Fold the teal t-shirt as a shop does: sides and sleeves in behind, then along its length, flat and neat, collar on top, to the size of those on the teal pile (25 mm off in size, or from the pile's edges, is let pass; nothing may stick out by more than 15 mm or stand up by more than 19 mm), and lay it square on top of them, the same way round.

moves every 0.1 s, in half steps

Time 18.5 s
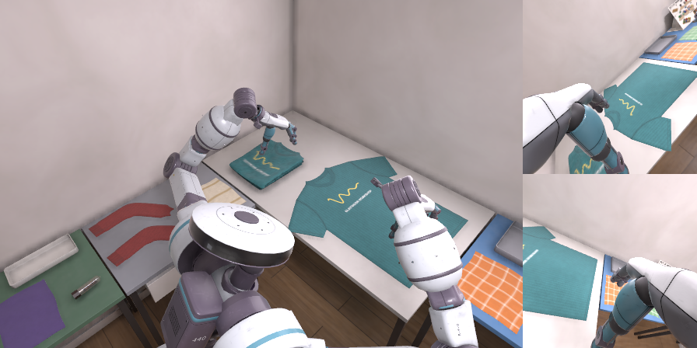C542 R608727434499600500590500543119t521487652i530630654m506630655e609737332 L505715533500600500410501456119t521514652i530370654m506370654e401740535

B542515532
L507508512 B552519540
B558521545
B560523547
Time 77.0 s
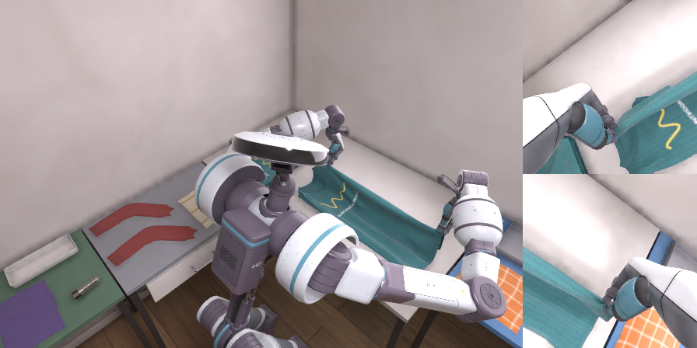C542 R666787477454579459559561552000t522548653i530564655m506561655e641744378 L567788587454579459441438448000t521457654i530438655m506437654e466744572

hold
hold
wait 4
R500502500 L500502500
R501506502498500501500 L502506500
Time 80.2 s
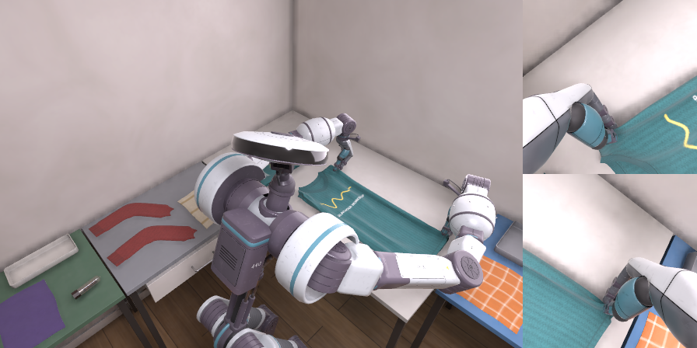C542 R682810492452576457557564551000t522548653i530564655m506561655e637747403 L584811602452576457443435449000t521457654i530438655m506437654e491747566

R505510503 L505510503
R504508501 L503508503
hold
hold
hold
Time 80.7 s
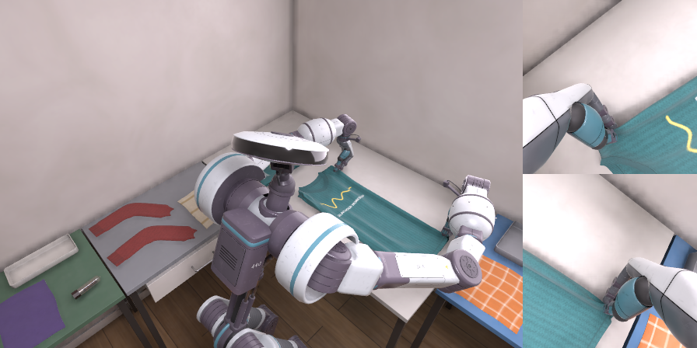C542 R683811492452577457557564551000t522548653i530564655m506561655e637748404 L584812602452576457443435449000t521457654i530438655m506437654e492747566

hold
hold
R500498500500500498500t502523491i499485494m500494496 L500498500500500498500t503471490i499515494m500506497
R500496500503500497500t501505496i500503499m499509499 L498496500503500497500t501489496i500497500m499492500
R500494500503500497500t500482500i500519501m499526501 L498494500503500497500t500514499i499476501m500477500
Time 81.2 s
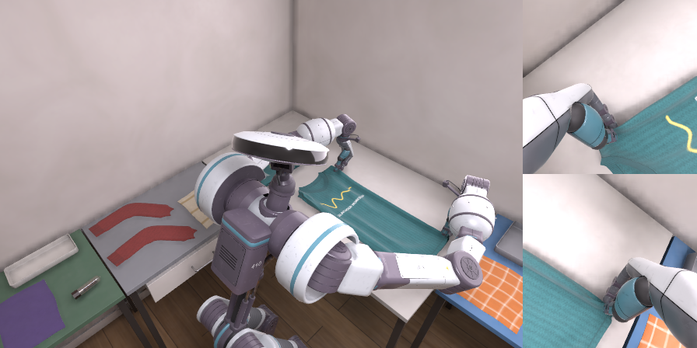C542 R683811492453578458558563552000t522549652i530567655m506567654e637748403 L584812602453578458442437448002t521455653i531434656m505432655e491747566

R500492500503500497500t500471501i500529500m500530502 L500492500503500497500t500524500i499469500m500472502
R500492502503500497500t500472501i500526500m501519500 L502492500503500497500t500528500i499473499m501481500
R500494500503500497500t500486500m500511499 L500494500503500497500t500513499m500488499
R502494500505500495500 L502494500503500495500t500503499i500496499
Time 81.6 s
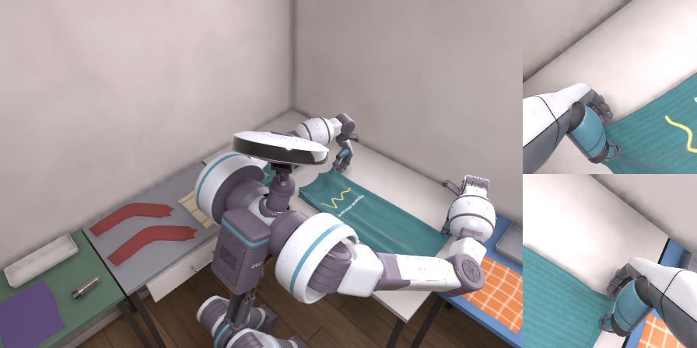C542 R683809492455580460560560553054t522520653i530595655m506593655e637748401 L584810602455580460440440447055t521480653i530404655m506406654e488747567

R503490503506500493500m500504500 L503490503506500493500
R505486505508500492500 L505486505508500492500
R507482506509500490500 L507480506509500490500
R509474506514500487500e508492467 L508474508512500484500e467494510
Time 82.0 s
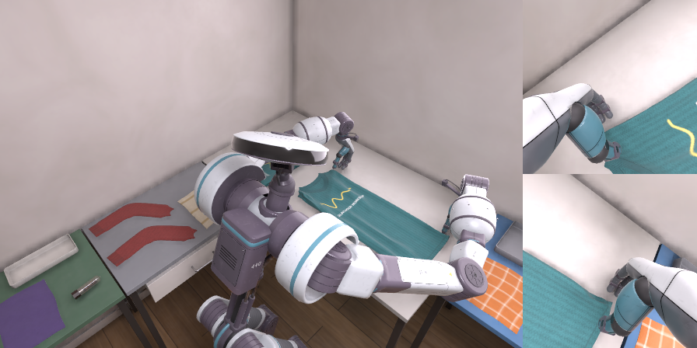C542 R685806493461585465564552556056t522520653i530596655m506596655e638748397 L586807603461585465436447444055t521480653i530404654m506404654e485747568

R510464511517500482500 L510464509517500480500
R510452509520500478500 L508454510520500476500
R503446505522500477500 L505446505522500477500
R499442498525500475500 L498442500523498475500
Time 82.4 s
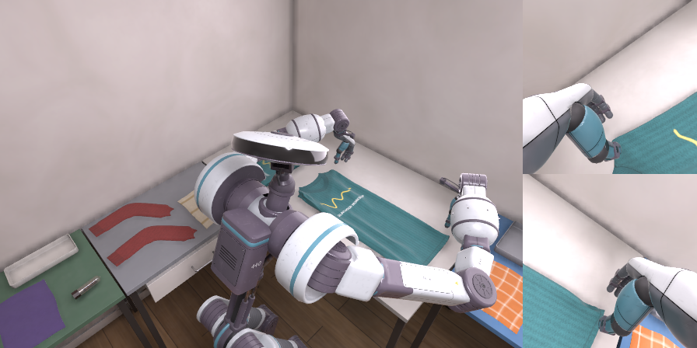C542 R687796496476595478571532563056t522520653i530596655m506596655e639747387 L588797606476595479429468437055t521480653i530404654m506404654e474746570

R493440494523500475500 L494440492521500474500
R487444486522500479500 L485444486520500476500
R480446483519500480500 L479444485518500478500
R476454480516500483500 L474456479515500483500
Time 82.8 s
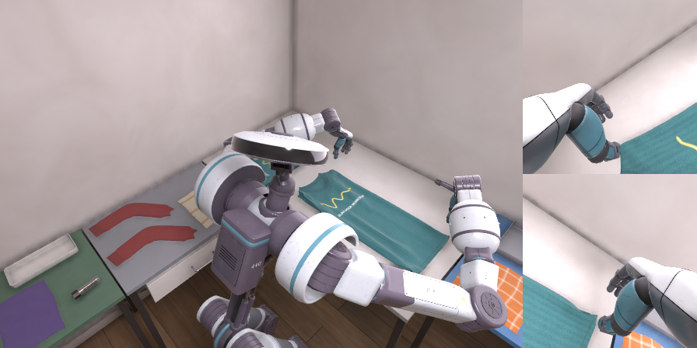C542 R685786494491599491574513566056t522520653i530596655m506596655e639747372 L586787604491599492426488434055t521480653i530404654m506404654e460746571

R474462479514498487500 L477464478512500486500e442490502
R480474481511500490500 L480476481509500490500
R485486484508500494500 L485486486506500491500
R490496491503500497500 L491496494
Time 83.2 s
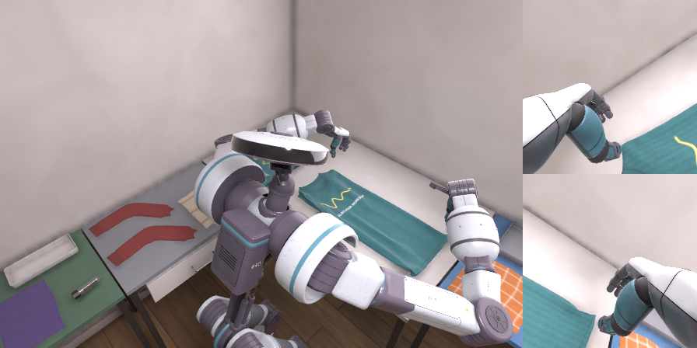C542 R681779490500600500575500566056t522520653i530596655m506596655e638746363 L582781600500600500425500434055t521480653i530404654m506404654e449745571

R499500498 L497500497
hold
hold
hold
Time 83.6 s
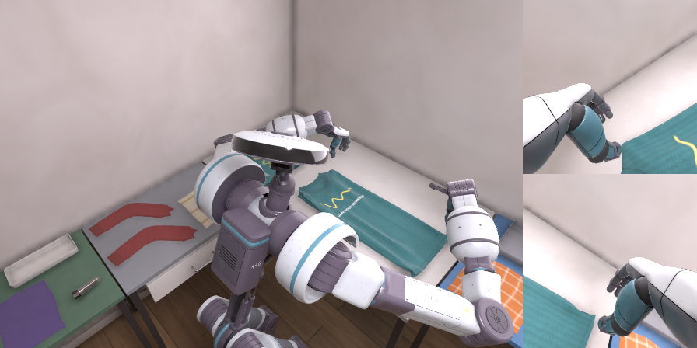C542 R681780490500600500575500566056t522520653i530596655m506596655e638746362 L582781600500600500425500433055t521480653i530404654m506404654e449745571

B499498502
L500500500 B499494506
B498489511
B497485515
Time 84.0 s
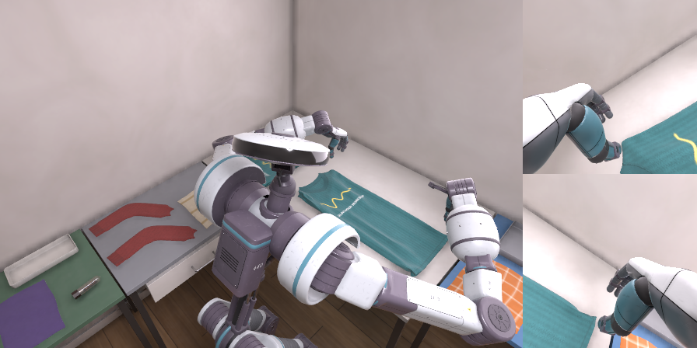C542 R680779492500600500573500568056t522520653i530596655m506596655e640746363 L579781600500600499427500432055t521480653i530404654m506404654e447745569

B496481519
B496478523
B495474527
B495471530
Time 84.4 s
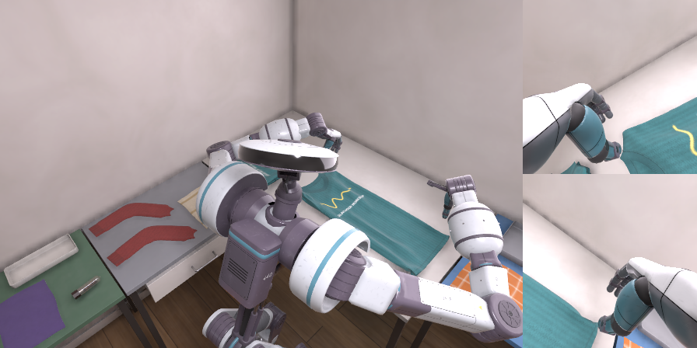C542 R680779497500600500568500573056t522520653i530596655m506596655e647746365 L571781598500600499432500427055t521480653i530404654m506404654e442745558

B494468533
B494465535
B494463537
B494462539
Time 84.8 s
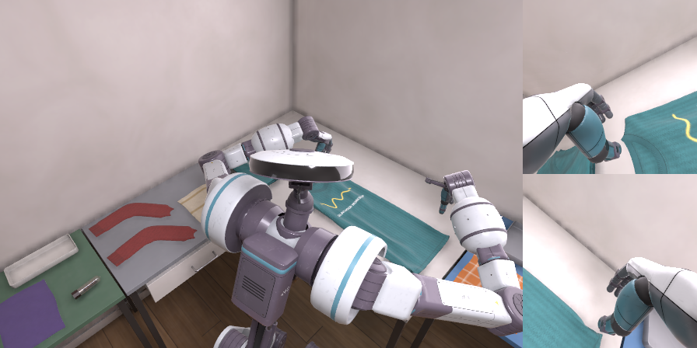C542 R678779503500600500562500579056t522520653i530596655m506596655e659746370 L561781594500600500439500421055t521480653i530404654m506404654e435745541

B493461540
B493460541
B493460541
B494461540
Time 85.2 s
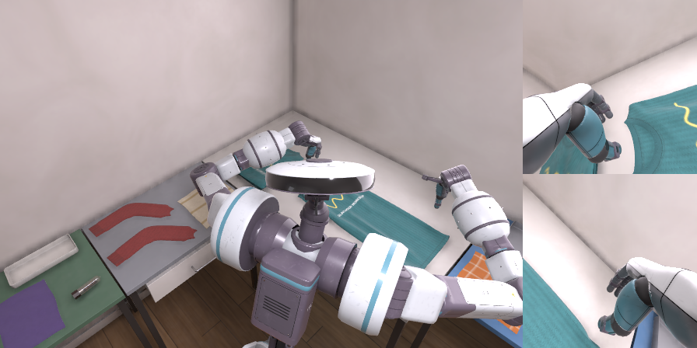C542 R675779513500600500550500586056t522520653i530596655m506596655e672746377 L547780587500600500450500414055t521480653i530404654m506404654e430745520

B494462539
B494463537
B494465536
B494468533
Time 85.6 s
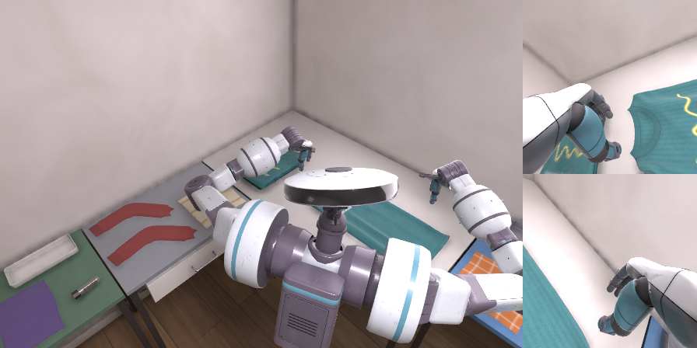C542 R672780520500600500541500591056t522520653i530596655m506596655e684746385 L536781580500600500459500409055t521480653i530404654m506404654e427745501

B494471530
B495474527
B496477524
B497481520
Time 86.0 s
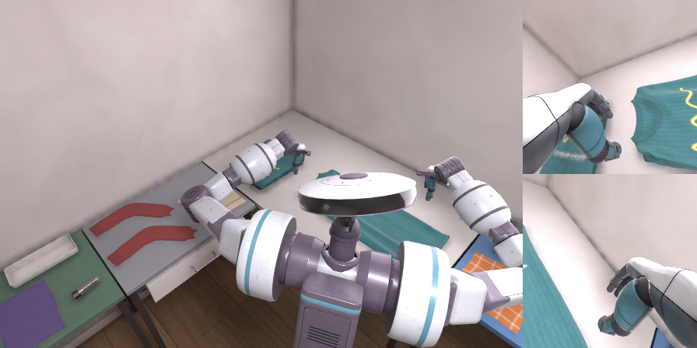C542 R668779525500600500534500594056t522520653i530596655m506596655e691746391 L529780574500600500466500406055t521480653i530404654m506404654e426745486

B497485515
B498489511
B499494507
hold
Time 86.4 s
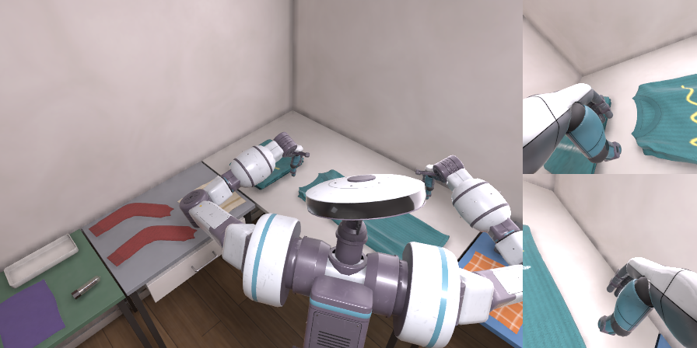C542 R667779527500600500531500595056t522520653i530596655m506596655e695746395 L526780572500600500469500405055t521480653i530404654m506404654e426745480

R498500501
hold
hold
hold
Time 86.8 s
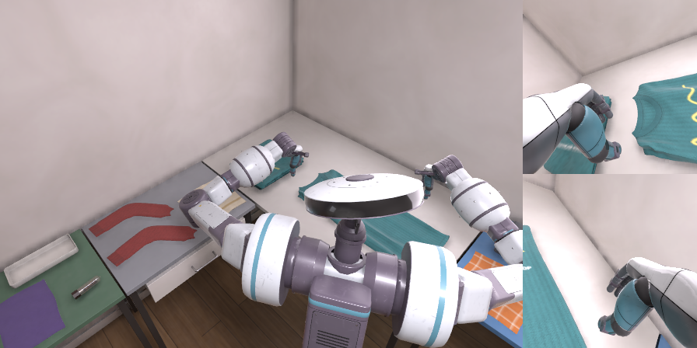C542 R667779527500600500531500595056t522520653i530596655m506596655e694746395 L526781572500600500469500405055t521480653i530404654m506404654e425745480

R498500501500498500500t500502500i500499500m500499500 L505500495500498500500t500498500
R493500504500496500500 L509500490500496502500t500496500i500503500m500504500
R488500505500492500500t500506499i500496499m500498499 L514502485500494502500t500494500m500501500
R488500507500488500500t500501500i500498500m500499500 L521500481502492500500t500499500i500501500
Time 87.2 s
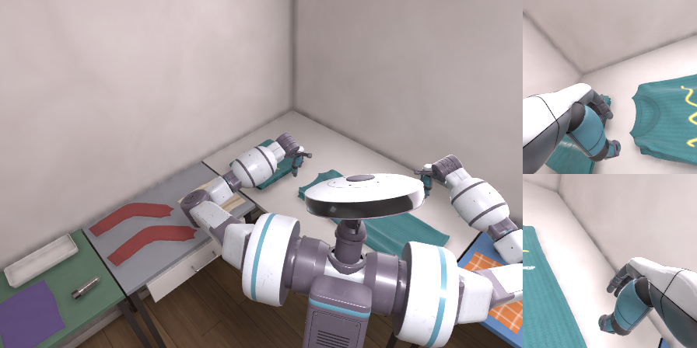C542 R665779528500600500527500596050t522524653i530593654m506594654e694746395 L528781570500600500472500404049t522475653i530407654m506406654e427745480

R484502508500486500500t500502500i500498500m500499500 L527502474500490500500i500501500m500501500
R479502511500484500500t500507500i500495500m500497500 L530500468500488500500t500495500i500504500m500503500
R476504513500482500500t500499500i500499500m499500500 L534502463500486500500t500500501i500501500m500501500
R474504514500480500500t499498500m500499500 L539502458500484500500t500498500i500501500m500501500
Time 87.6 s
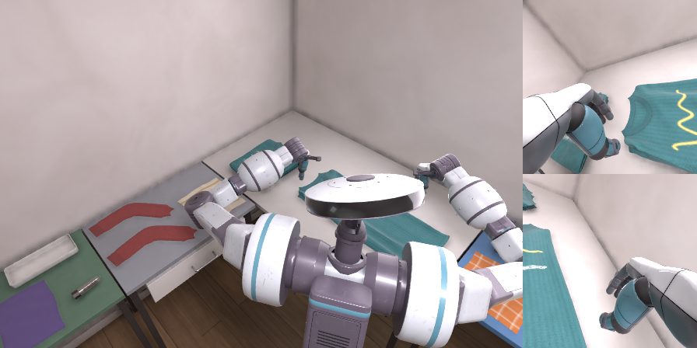C542 R661780530501600500515500599046t522526653i530591655m505593654e693747397 L535781563500600500482500402046t521474653i530409654m506408654e430748481

R471506516500478502500 L542504457500482500500t500503500i500499500
R471506516500478502500t500499500 L542504457500482502500
R472506514500478500500 L542504457500482502500e538516514
R472506514502478500500 L541504459500482502500e540514514
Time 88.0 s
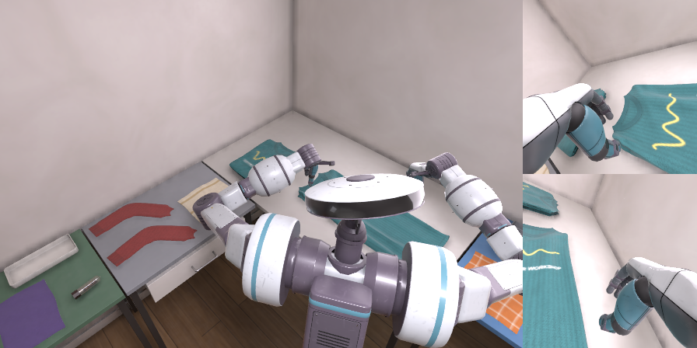C542 R655781533501600499499501600048t521524653i530592655m506592654e692747401 L543781554500600500495500400048t521476653i530408654m506408654e437753483

R472506514502480500500 L541504459500482500500e542518513
R474508514500480500500 L541504459500482500500e545520511
R474508514500478500500 L542506457500482502500
R474508514500478500500 L541506459500482502500
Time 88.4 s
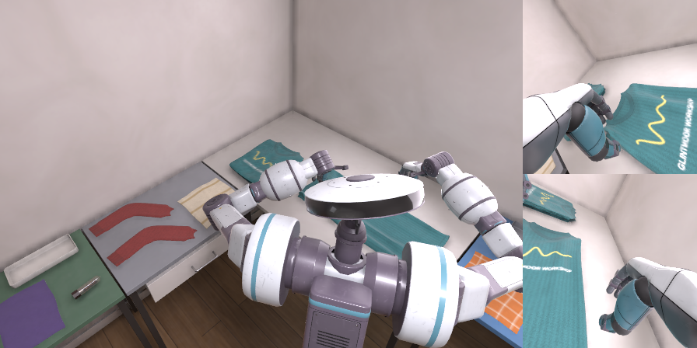C542 R649783536501600500483500599048t521524653i530592655m506592654e690748404 L552782545500600501509501400048t521476653i530408654m506408654e445757485

R472512514500480502500 L539508458500482502500
R472510514500480502500 L539506460500482500500
R474510514500478500500 L541506461500480500500
R472510514500478500500 L541508461498480501500
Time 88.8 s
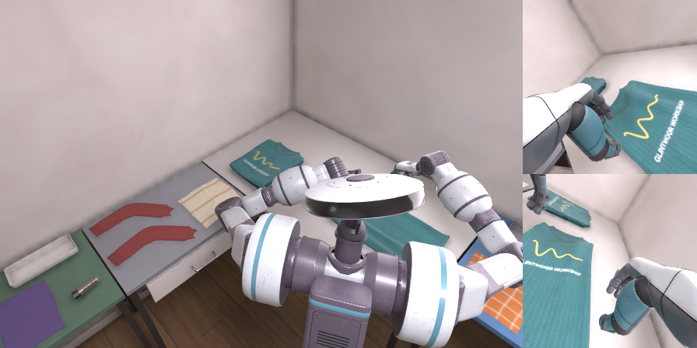C542 R643785539500600500468500595048t521524653i530592655m506592654e687749409 L560783536501600501523501403048t521476653i530408654m506408654e456762486

R472512514500480500500 L539508460500482502500e556516508
R474512512500480500500 L538508462500482502500e542484523
R474514512500480500500 L538508464500482500500e525430549
R474514512500480500500 L535510465500480500500e521392565
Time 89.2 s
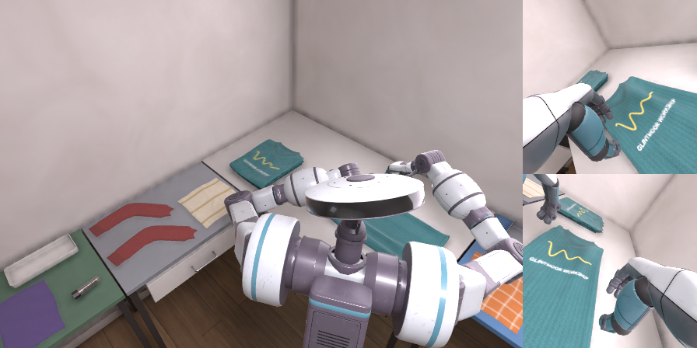C542 R638788542500600500454500589048t521524653i530592655m506592654e684750413 L568785528500600501535501407048t521476653i530408654m506408654e465758491

R477518511500480500500 L534512463498478501500e530386563
R475518510500480500500 L537516460496478501500e546396555
R477520511500482500500 L541518459498478500500e557410545
R477524511500484502500 L541522459498476500500e564428534
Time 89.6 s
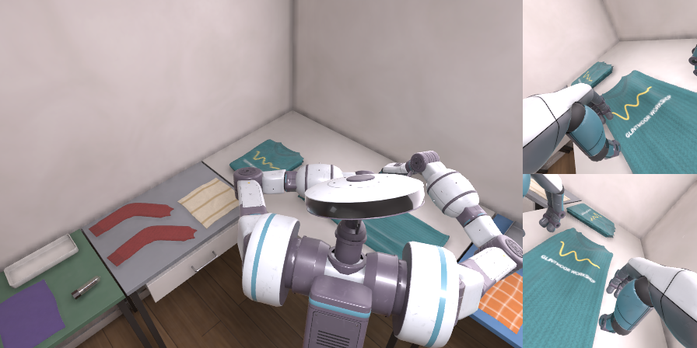C542 R632792544500600500442501582048t521524653i530592655m506592654e680751418 L576789520500600502550501414048t521476653i530408654m506408654e474737502

R481522510500486500500 L538524462498478500500e564446524
R486524507500488500500 L533526465498480500500e560464515
R488526505500490500500 L530530468498482500500e553478509
R491530504502492500500 L527530474498486500500e548482506
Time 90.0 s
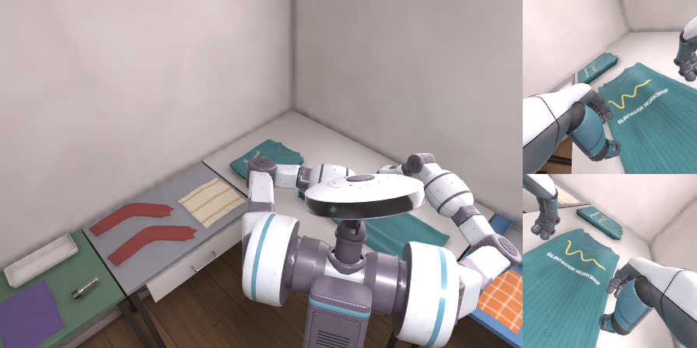C542 R629797546500600500435500576048t521524653i530592655m506592654e677753421 L583795512500600501562501422048t521476653i530408654m506408654e486729506

R493534502 L520536478498490501500e540482504
R498536501500496500500 L514540485498492501500e532482504
R497530503 L511540490e528480505
R498528501 L506540491500496500500e524478504
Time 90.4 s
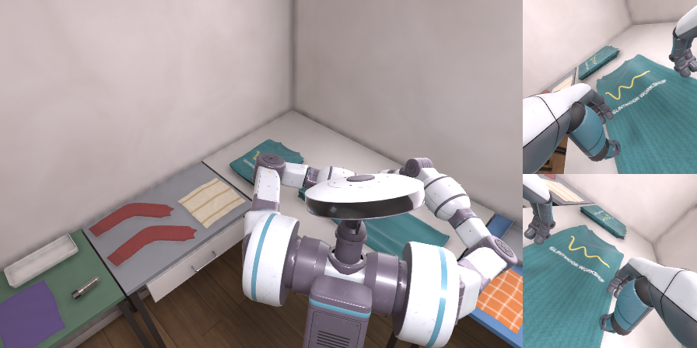C542 R629804546500600500434500575048t521524653i530592655m506592654e675755421 L586804509499600500566501425048t521476653i530408654m506408654e494725507

R498524501 L505534495e522476503
R498516500 L503524497e516478504
R499514498 L501518496e510486502
L500508500e504492501
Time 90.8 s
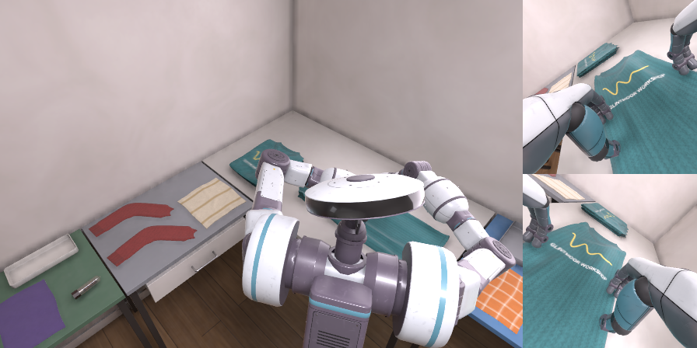C542 R628808546500600500434500575048t521524653i530592655m506592654e674757421 L586809508499600500566501425048t521476653i530408654m506408654e498721507

hold
L500502500
hold
R500500500
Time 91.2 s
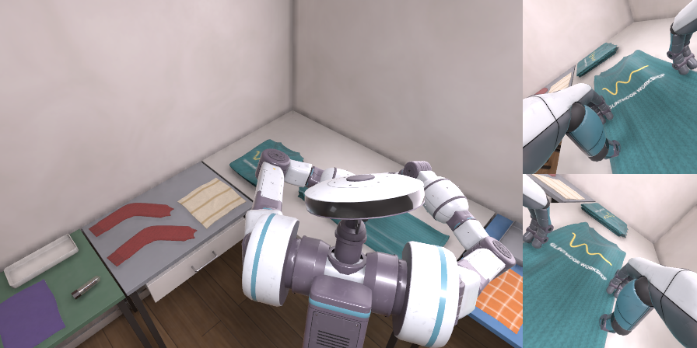C542 R628808546500600500434500575048t521524653i530592655m506592654e674757420 L586809509500600500567501425048t521476653i530408654m506408654e498721507

R500504500 L500504500
R498510500 L500508500
R496514499 L500512500
R496514499 L500514500
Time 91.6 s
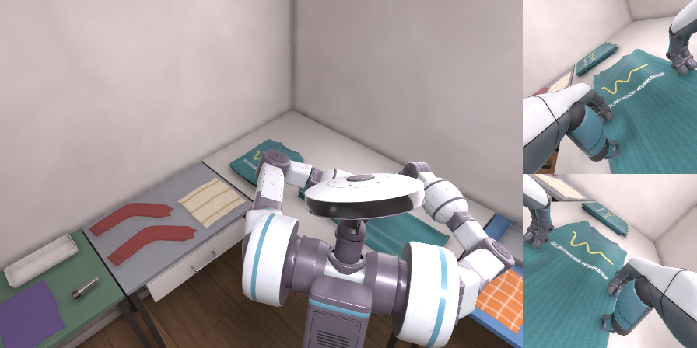C542 R628810546500600500434500575048t521524653i530592655m506592654e674758420 L586811509499600500567501425048t521476653i530408654m506408654e498722507

R498512500 L498512500
R498510500 L498508500
L500504500
hold
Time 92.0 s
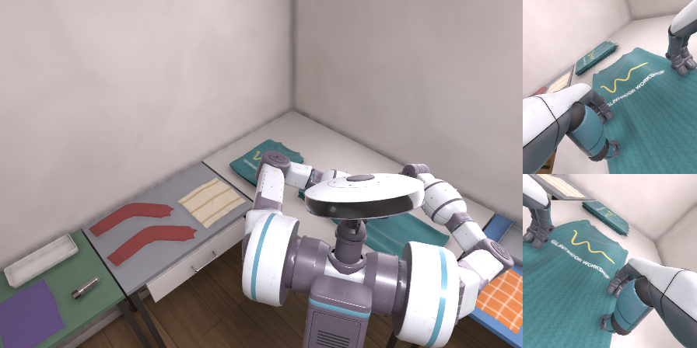C542 R627811546500600500434500575048t521524653i530592655m506592654e673759420 L586812508500600500567501425048t521476653i530408654m506408654e498723507

hold
R502506500 L500506500
R500512500 L500512500
R500516500 L500516500
R500514500 L500514500
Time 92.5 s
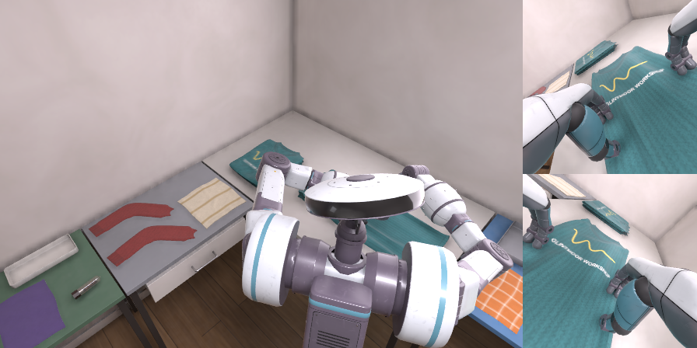C542 R628813546500600500434500575048t521524653i530592655m506592654e673759420 L586814508499600500567501425048t521476653i530408654m506408654e499724507

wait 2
R500504500 Lm500499500
hold
Li500499500
R500504500 L500504502
R500508500 L500508502m500500501
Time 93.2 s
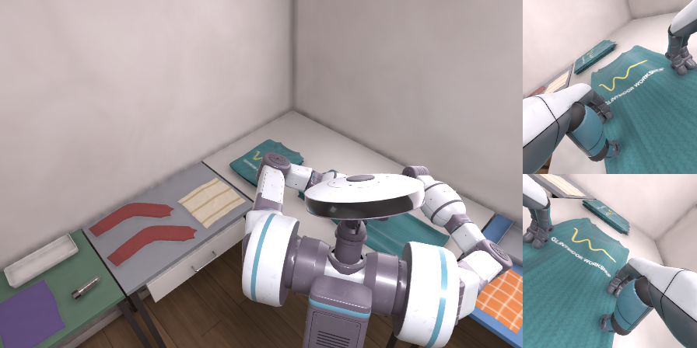C542 R628814546500600500434500575048t522524653i530592655m506592654e673760420 L586815508500600500566500425048t521476653i530408654m506408654e499725506

R500510500m499500501 L500510502
R500510500 Li500500501
hold
Rm500501500 L500510502
Lm500499500
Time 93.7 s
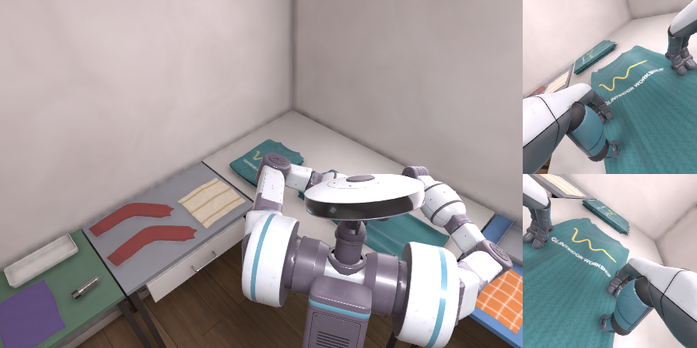C542 R627814546500600501434500575048t521524653i530592655m505592655e673760420 L586815508500600501566501425048t521476653i530408655m506408654e499725506

Rm500499500 Li500502500m500500501
Rt500504500i500496500m500495500 Lt500496500i500506499m500504500
R500510502t500505500i500495500 Lt500495500i500507499m500505500
Ri500495500m500495500 L497510503i500506500m500506500
R500510502t500504500i500495500m500495500 Lt500495500i500504500m500505500
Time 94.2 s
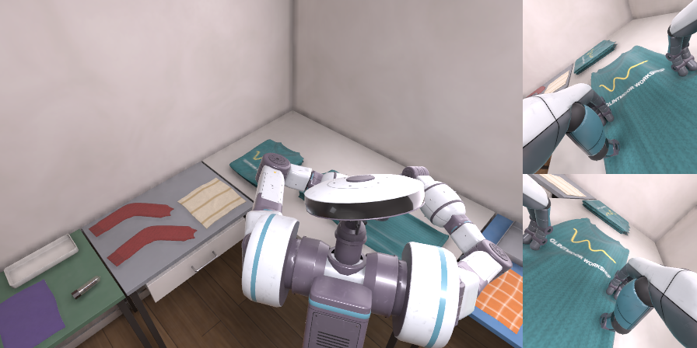C542 R627814546500600501434500575040t521527653i530588655m505587655e673760420 L586815509500600500566500425040t521474653i530414655m506414655e498725506

R499510504t500504500i500495500m500495500 L497510503i500505500m500505500
Rt500504500i500495500m500495500 L497510503t501495500i500505500m500505500
Rt500505500i500495500m500495500 Lt501495500i500505500m500505500
R500510502t500505500i500495500m500494500 L497510503t501494500i500505500m500505500
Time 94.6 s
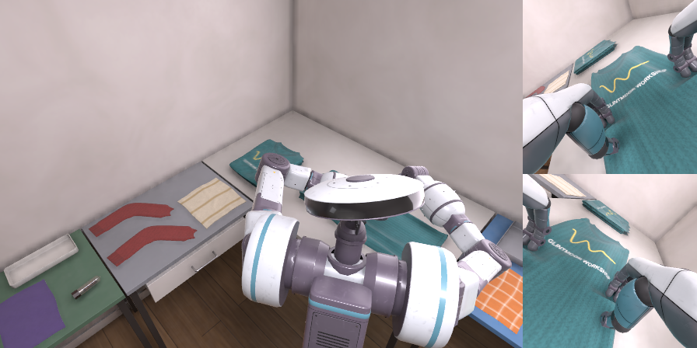C542 R627814546500600500434500575032t521530653i529583655m505581655e672760420 L586815509500600500566500425032t521471653i530420655m506419654e498725506

Rt500506500i500495500m500494500 Lt500494500i500506500m500505500e501498502
R499510504t500506500i500494500m500494500 L497510503t500494500i500506500m500505500
Rt500506500i500494500m500494500 Lt500493500i500506500m500505500
Rt500507500i500494500m500494500 Lt500493500i500506500m500505500
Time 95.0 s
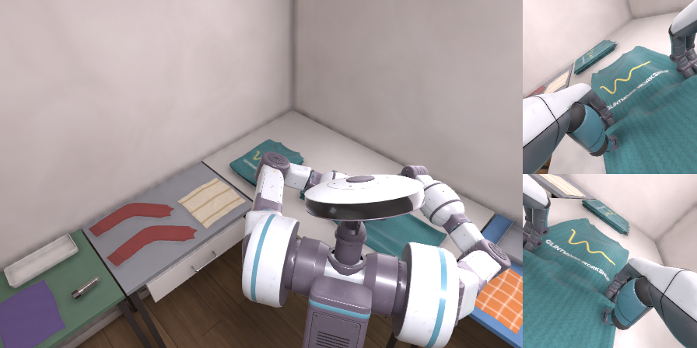C542 R627814547500600500434500575020t521535654i529576655m505574655e672760421 L585815509500600500567500425021t521466654i530426655m506425655e498724507

Rt500507500i500494500m500494500 Lt500493500i500507500m500505500
Rt500508499i500494499m500494499 Lt501492499i500507499m500505500
Rt501508499i500493499m500493499 Lt501497499i500508499m500505500
Rt501508499i500494499m500493499 Li500508499m500506500
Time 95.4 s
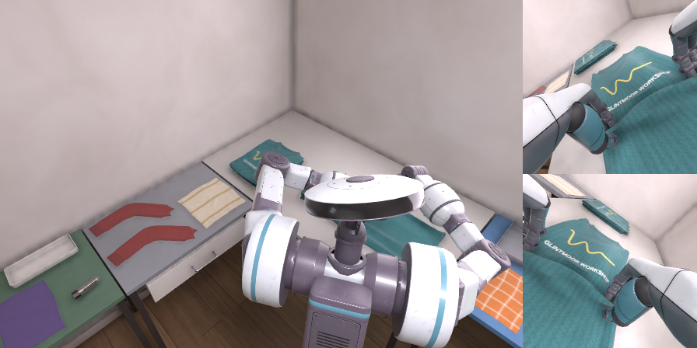C542 R627814547500600500434500575008t521540654i529570655m505567655e672760421 L585815509500600500567500425012t521464654i530432656m506430655e498724507

Rt501502500i500495500m501494500 Li500502499m500506499
Ri500495500m501494500 Lm500506499
Rt500501499i500494500 Lm500506499
Ri500493499 Lt501496500i500502500m500501500
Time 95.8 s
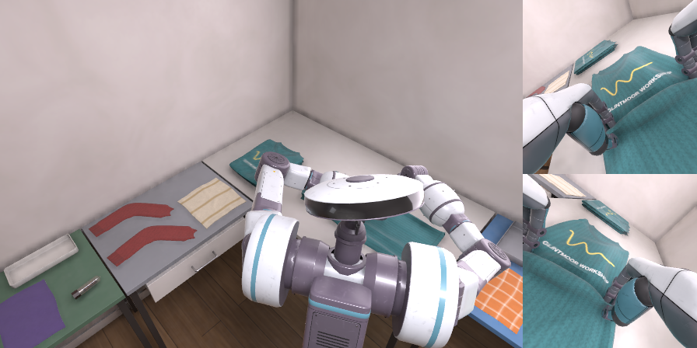C542 R627814547500600501434500575005t521539654i529566656m506563656e672760421 L585815509500600500567501425010t521464654i530432655m506435655e498724507

Rt500507498i500497498m500497498 Lt501493499i500504499m500501499
Rt501511498i500496498m500496498 Lt501489498i500507498m500502498
Rt501514497i500495497m500496497 Lt501488497i500508497m500504498
Rm500496498
Li499506498
